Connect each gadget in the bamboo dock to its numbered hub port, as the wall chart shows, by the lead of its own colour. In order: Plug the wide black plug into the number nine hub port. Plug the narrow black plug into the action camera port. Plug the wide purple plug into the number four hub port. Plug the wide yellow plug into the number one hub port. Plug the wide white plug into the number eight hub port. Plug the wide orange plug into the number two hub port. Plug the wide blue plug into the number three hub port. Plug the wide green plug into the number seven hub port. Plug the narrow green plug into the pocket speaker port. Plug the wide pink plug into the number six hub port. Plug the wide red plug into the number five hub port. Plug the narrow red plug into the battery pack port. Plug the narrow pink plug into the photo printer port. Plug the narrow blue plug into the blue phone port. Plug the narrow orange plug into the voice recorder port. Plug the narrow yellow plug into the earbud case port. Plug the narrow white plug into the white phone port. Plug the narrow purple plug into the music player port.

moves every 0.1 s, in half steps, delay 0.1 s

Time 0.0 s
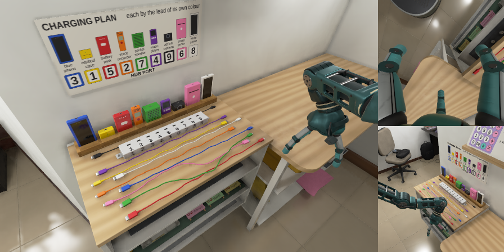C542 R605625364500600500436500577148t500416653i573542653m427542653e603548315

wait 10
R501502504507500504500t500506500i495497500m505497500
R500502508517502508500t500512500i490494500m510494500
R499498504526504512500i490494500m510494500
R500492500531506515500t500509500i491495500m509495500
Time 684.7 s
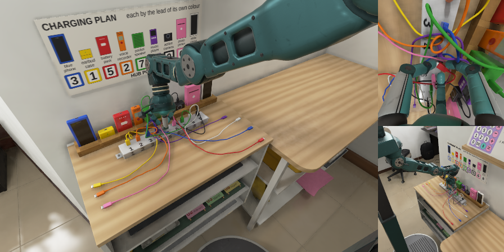C542 R479636404495599516472483595023t500480653i517510653m483510652e512550362

hold
R502498500
Re497494505
R501500498498500499500
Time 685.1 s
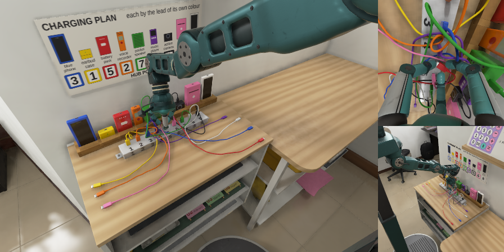C542 R479635404496599515473485595024t500480653i517510652m483510652e511546364

hold
hold
hold
hold
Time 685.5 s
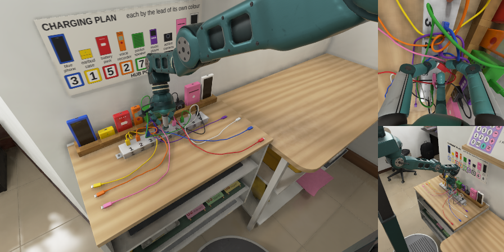C542 R479635404496599514473485595024t500480653i518510653m483510652e510543365

hold
hold
R500498502m499501500e508518492
Re513538484
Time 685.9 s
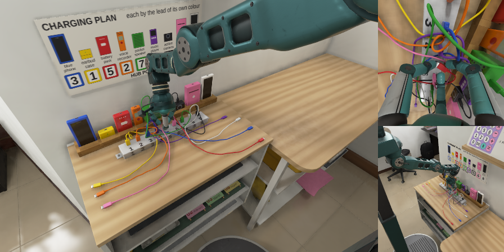C542 R479635404496599514472485595024t500480653i518510653m483510652e510545365

Re514548482
Re513548484
R500500500e511544487
Re508538490
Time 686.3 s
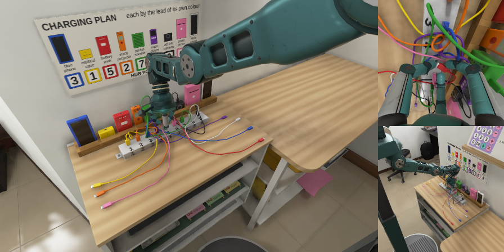C542 R479635404496599514473486595024t500480653i518510653m482510652e512553362

Re506530492
R500500500
hold
hold
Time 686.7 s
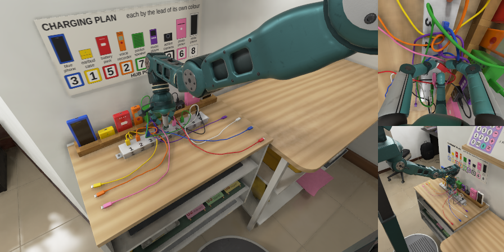C542 R479635404496599514472486595024t500480653i518510653m482510652e514559360

hold
hold
hold
Rm500500501
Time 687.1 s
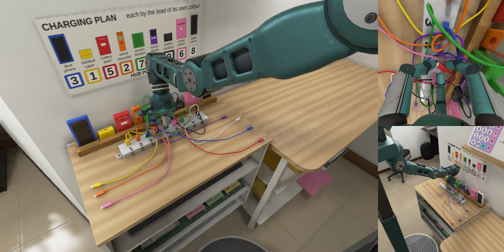C542 R479635404496599514472486595024t500480653i518510653m482510652e513559361

hold
R500502502498500500500e496496509
R501502504496502499500e494482516
R501500504496502499500
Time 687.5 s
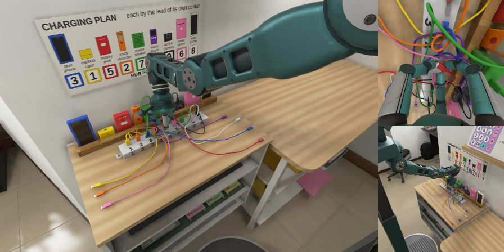C542 R479635404497599513473487595024t500480653i518510653m482510653e513558361

hold
R500500500498500500500m499500500
hold
hold
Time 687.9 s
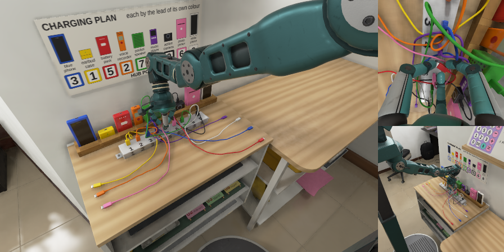C542 R479635404497599511473489596024t500480653i518510653m483510653e512555363

Rm499501499
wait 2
R500498502
Re500508500
Re503520495
R500502500m499501501e503526495
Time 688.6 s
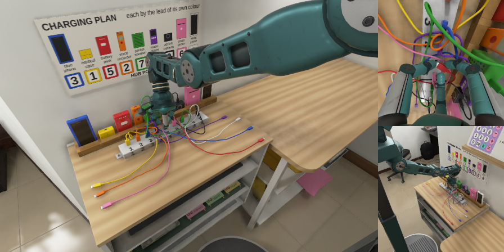C542 R479635404497599511473489596024t500480653i518510653m482510652e513557363

Re501522496
hold
hold
hold
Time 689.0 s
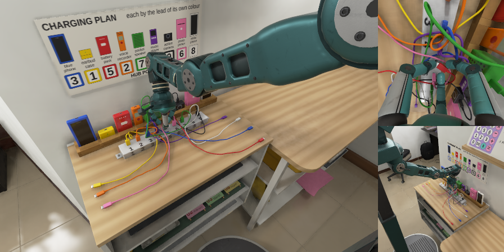C542 R479635404497599511473489596024t500480653i518510653m482510652e513560362

hold
R501498504498502499500
R501494506496504499500m500500501
R503490505496506499500
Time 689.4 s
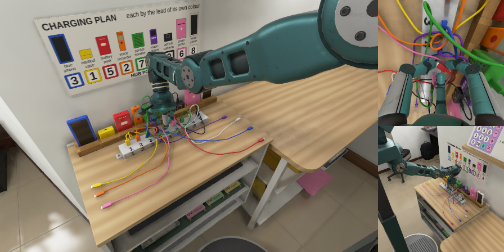C542 R479635405498600509475490596024t500480653i518510653m482510653e512557364

R503490505496506499500
R503492505496506499500
R503494503496504499500
R502494501m499500500
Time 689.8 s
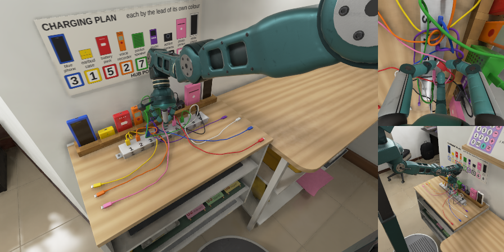C542 R480633406499600507478493597024t500480653i518510653m483510653e512553367

R500496502498502500500
Rm500500499e499496504
R500498502
hold
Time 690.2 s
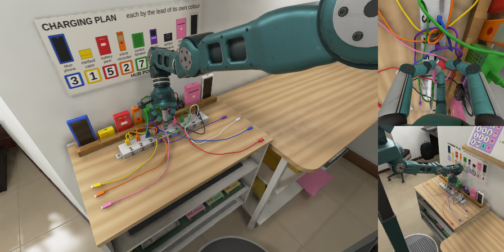C542 R480633406499600505479495598024t500480653i518510653m483510653e511550369

hold
hold
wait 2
R500500502502502500500
hold
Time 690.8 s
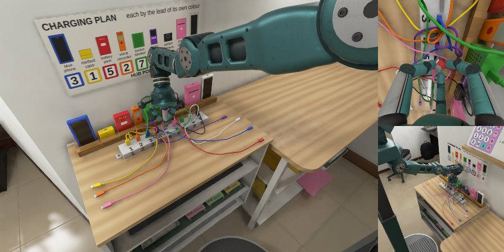C542 R480632406499600505479494598024t500480653i518510653m483510652e511550369

R500498502
R501498504
hold
hold
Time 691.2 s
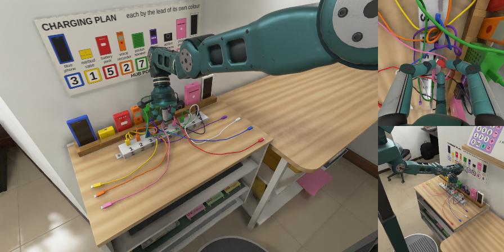C542 R480632407499600506480494598024t500480653i518510653m483510652e511551369

hold
R500504500e499498502
R500514500e499508502
R500522500e500520502
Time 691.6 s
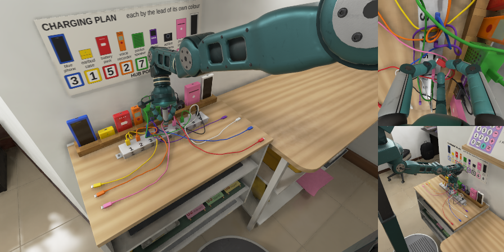C542 R480633407499600506480494598024t500480653i518510653m483510652e511550369

R500522500e500522500
Re500510500
Rm499501501
hold
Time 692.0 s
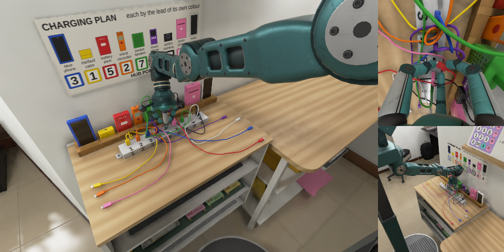C542 R480636407499600506480494598024t500480653i518510653m483510652e511553369

hold
hold
R500508500e500508500
R500514500e500514500
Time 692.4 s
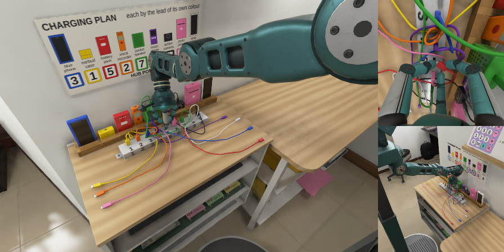C542 R480636407499600506480494598024t500480653i518510653m482510653e511553369

R500512500e500512500
hold
R500500500500502500500
hold
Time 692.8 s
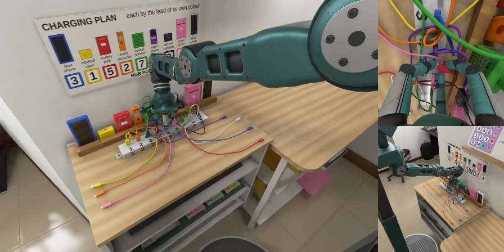C542 R480638407499600506480494598024t500480653i518510653m482510653e511555369

hold
hold
R502502500t500505500i496498500m504498500
Rm505497500
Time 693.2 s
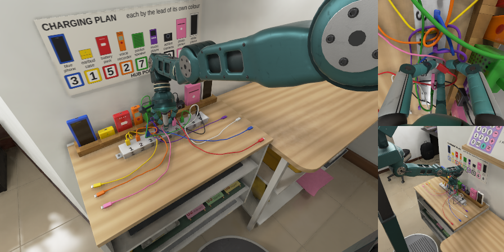C542 R480638407499600506481494598024t500480653i518510653m482510653e511555369

Rt500503500i498499500m502499500
Rt500504498i495497497m506497497
Rt500508496i490494495m510494494
Rm510494495
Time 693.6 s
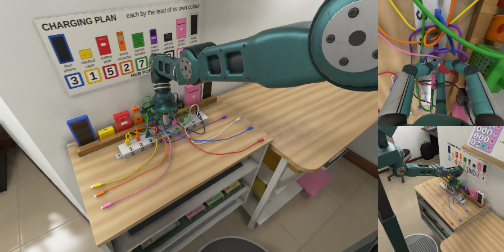C542 R481638407499600506481494598017t500484653i515509652m485509653e511556369

hold
Rt500503499
R500502500
hold
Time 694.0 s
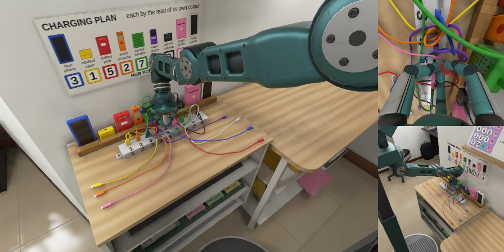C542 R481638407499600506481494598012t500489650i514508652m486508652e511556369

hold
R500498500e501500498
R500484500e501486498
R500468500e502470500
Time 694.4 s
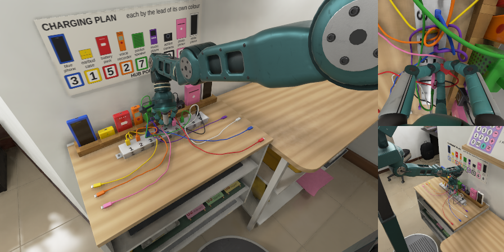C542 R481637407499600506481494598011t500490650i514508652m486508652e511555369

R500456498e503470495
R501456498e503466495
R502466500i492495496m508495496e499454502
R500482500e497468505
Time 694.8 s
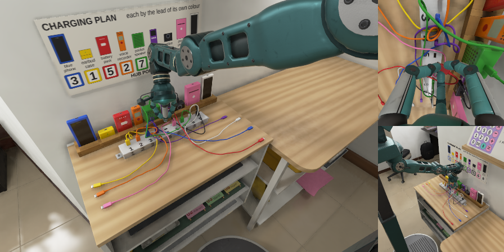C542 R481628407499600506481494598011t500491650i514508652m486508652e512549368

hold
hold
hold
hold
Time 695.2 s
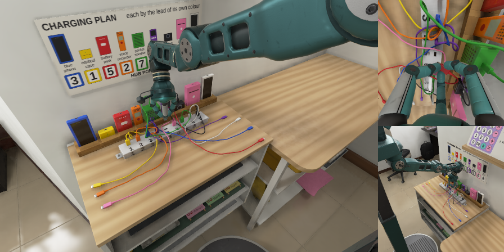C542 R480627407499600506481494598011t500491650i514508652m486508652e511545369

R501494498498508499500
R500492494493516498500
R501490489491526498500e504498507
R503488487487534497500e513506503
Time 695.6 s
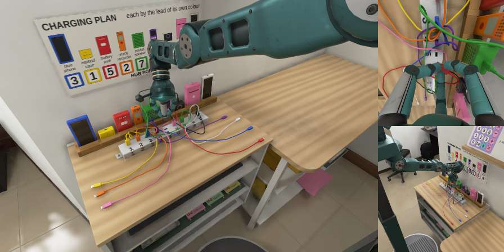C542 R481626406501600503489497599011t500491650i514508652m486508652e511543370

R505490480481542497500e517500508
R504490474477546498500e517502510
R500494469473548501500e522510507
R493498465470548505500t500499500e527524499
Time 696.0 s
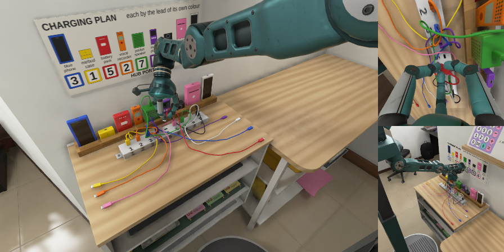C542 R481624399500599485526514596011t500491650i514508652m486508652e516545371

R484500461468544512500
R474504455468540519500
R466506447471534530500t500501500
R461506438477526541500
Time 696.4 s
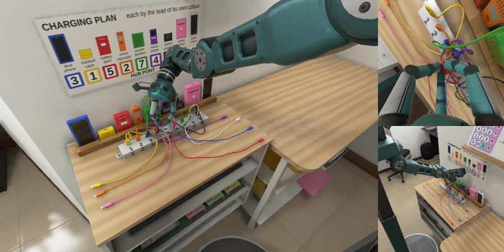C542 R476624391484593467548537580011t500490650i514508652m486508652e520551370

R465506428488518551500m509495496
R468506422497512554500
R470508421508510556500
R467508428518512555500m508495496
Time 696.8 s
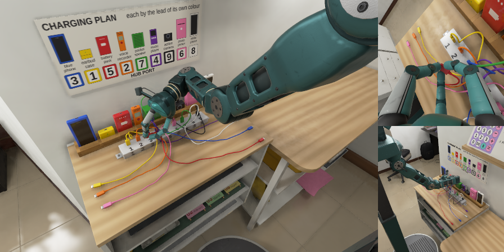C542 R466625373443576467537559571011t500491650i514508652m486508652e533578347

R464516441523516550500t500499500i493496497m507496496
R460526458524518544500
R461536477521516534500i494496497m507496497
R467544494517516527500i493496497
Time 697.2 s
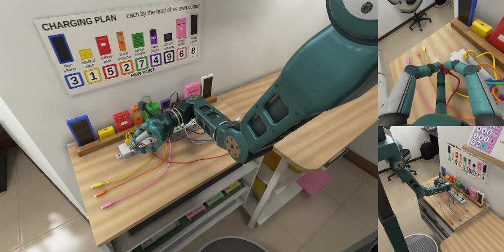C542 R459628364421559485528558577011t500490650i514508652m486508652e539585332

R478538502513512519500t500501500i492495496m508495496
R487528505507506513500
R493516506504502507500
R495510505
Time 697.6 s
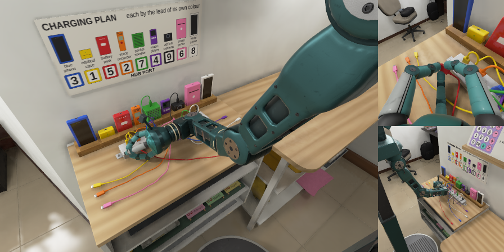C542 R454636365413549495526555580011t500491650i514508652m486508652e537585332

R497506505i493496496m507496496
R497506503t500499501i494496497m507496497
Rm506496497
hold
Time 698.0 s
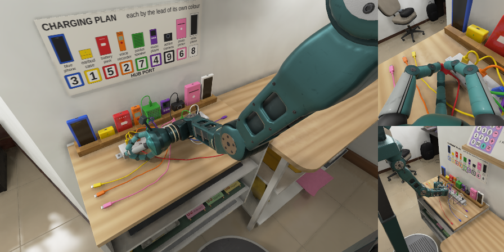C542 R453637366413548495526554580011t500490650i514508652m486508652e536584334

Rt500499500i495497497m506497497
Rt500498500i496497498m505497498
Rm504498498
Rm505497498
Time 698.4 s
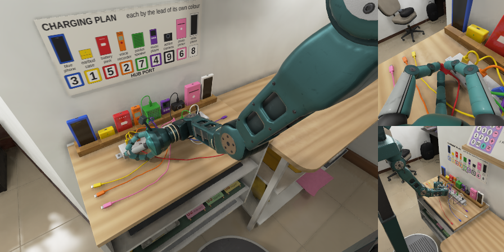C542 R453637366413549495526554580013t500489651i514508652m486508652e536584334

Rt500497502i498499500m501499500
hold
hold
Rm503498499
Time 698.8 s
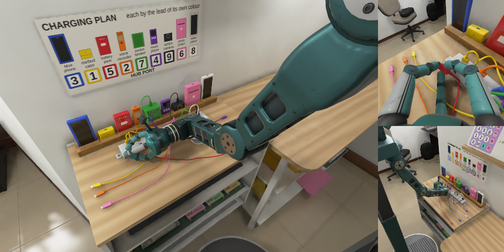C542 R453637366413549495526554580016t500486652i515508653m485509653e536584334

Ri497498499
hold
Ri496498499m504498499
hold
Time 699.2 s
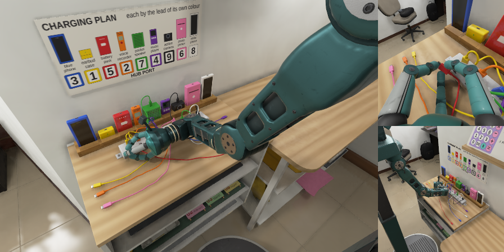C542 R453637366413549495526554580016t500485653i515508653m486508653e536584334

Ri496497499m504498498
Ri495497498m504497498
R499502502
R497504503m505497498
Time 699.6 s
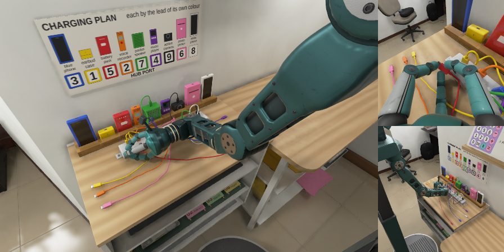C542 R453637366413549495526554580015t500485653i514508654m486508653e536584334

R495506505i494497497m505497497
R497506505
R497504505
R497504505i494496496
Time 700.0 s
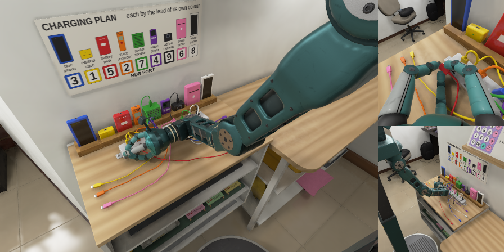C542 R452638367413549495526555580015t500485653i514508653m486508653e535583337

R499504502
R499504502m506497497
hold
Ri494496497m507496497
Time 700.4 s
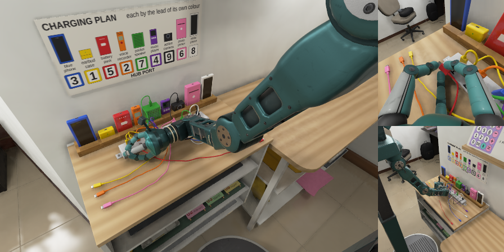C542 R452639367413549495526555580015t500485653i514508652m486508653e534582338

hold
hold
hold
R499502502i496497498m505497498
R497504503
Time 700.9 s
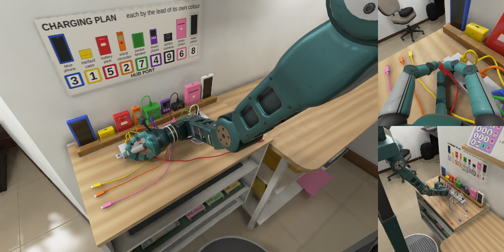C542 R452639368413549495526554580015t500485653i514508652m486508653e534582338

R497504505m506497498
R499504504i495497499
R501504504500502498500i495497498
R499504504i494497498m506496497
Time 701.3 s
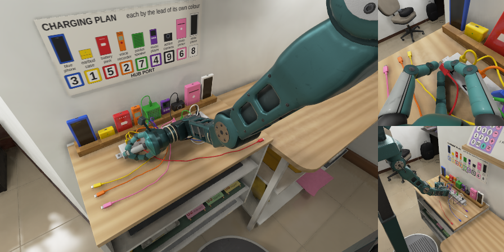C542 R452639368413548495526555580015t500485653i514508653m486508653e533581340

R499506504
R500506506500500500500m507496497
Ri493496497
Rm507496497
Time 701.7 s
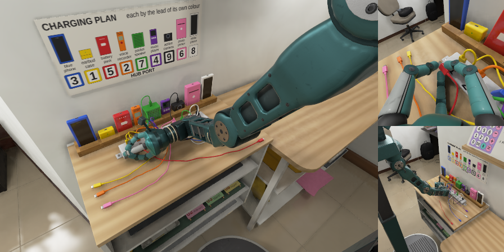C542 R452640368413549495526554580014t500485653i514508653m487508653e533581340

R499504504
hold
Ri492495497
hold
Ri492495496
Rm508496496
R499502502500500500500i491495496
hold
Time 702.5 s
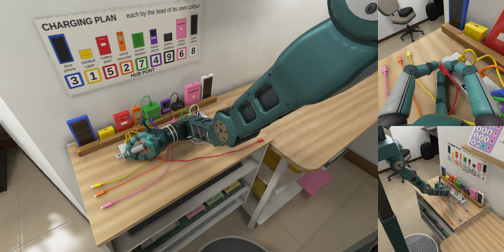C542 R452640368413549495526554580014t500485653i514508653m487508653e532580341

Ri491495496
Ri491495495m508495496
Rt500499500i492495495m507496496
Rt500498500i493496495m506496496
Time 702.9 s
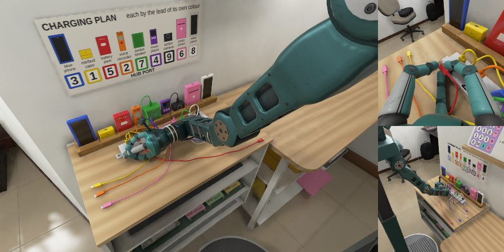C542 R452640368413548495526554580014t500485653i513508653m487508653e532580341

R501504506
R501504506i494496496
R501504504500502498500
Rm506497497
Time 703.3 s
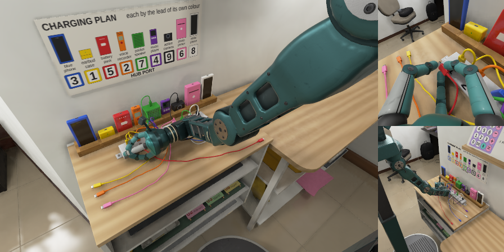C542 R452640369413548495526555580015t500483653i513508652m486508652e532580341

R501504504i494497497
Rm505497497
hold
Ri495497498
hold
